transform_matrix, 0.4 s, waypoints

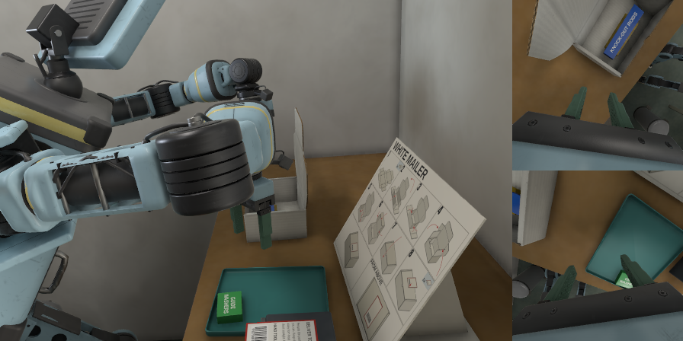R 445 -174 91, 0 -1 -100, 35 -94 1, 81. L 576 212 152, 1 -22 -97, -100 -8 1, 40. Base. Camera 271 -930 497, 24 91 -33, 96 -28 -9
right matrix: 0.938 0.347 0.004 0.445 0.347 -0.938 -0.005 -0.174 0.002 0.006 -1.000 0.091; gripper: 0.081
left matrix: 0.077 -0.997 0.007 0.576 -0.972 -0.077 -0.224 0.212 0.224 0.011 -0.975 0.152; gripper: 0.040
base: 0.000 0.000 0.000

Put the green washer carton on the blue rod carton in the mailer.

right matrix: 0.996 -0.093 0.002 0.372 -0.093 -0.996 -0.010 -0.263 0.003 0.010 -1.000 0.081
left matrix: 0.077 -0.997 0.007 0.576 -0.972 -0.077 -0.223 0.212 0.223 0.011 -0.975 0.152; gripper: 0.039
